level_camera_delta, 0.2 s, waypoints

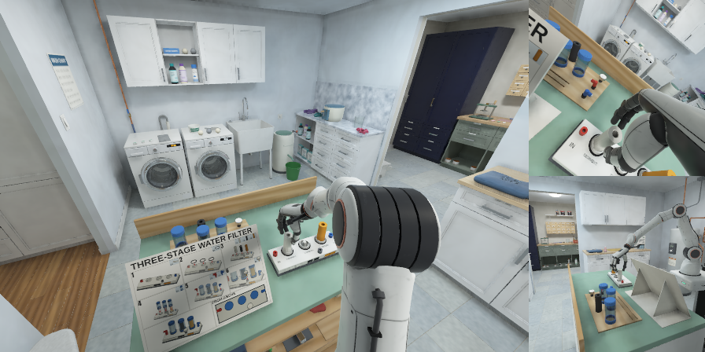R 106 653 658, -1 100 0, -45 -1 89, 50, tips 21 31 177, 34 102 178, 9 102 178, -14 57 92, -31 56 81. Base. Camera 1644, 0 48 88, 100 0 0

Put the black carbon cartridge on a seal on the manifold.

R493481501500499500500t500500500i500500500m500500500r500500501l500500502 B500500500
